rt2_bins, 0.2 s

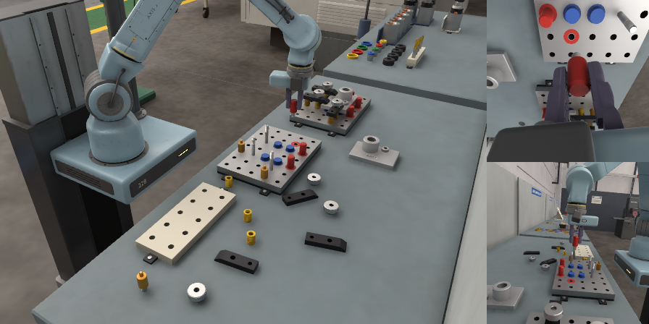R 479 288 171, 1 0 -100, -98 -21 -1, 19. Base. Camera 871 -672 667, -42 72 -56, 86 51 0

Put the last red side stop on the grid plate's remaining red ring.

0 129 145 110 130 127 124 255 128 128 128
